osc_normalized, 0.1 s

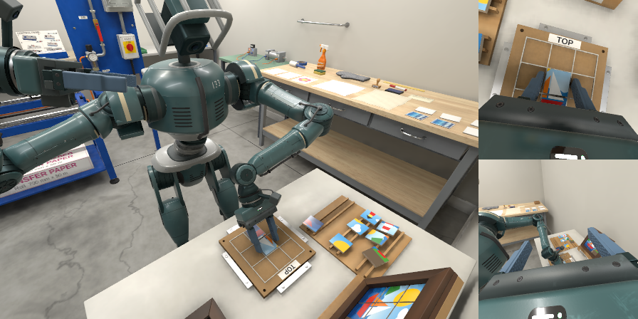R 358 -226 488, 31 94 -17, 94 -27 23, 110. L 481 18 31, 56 5 -83, 9 -100 0, 54. Base. Camera 786 -275 603, -69 44 -57, 54 84 1

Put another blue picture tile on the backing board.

[0.000, 0.000, 0.000, 0.000, 0.000, 0.000, -1.00, 0.003, 0.003, 0.015, 0.000, 0.000, 0.000, -0.13, 0.000, 0.000, 0.000]
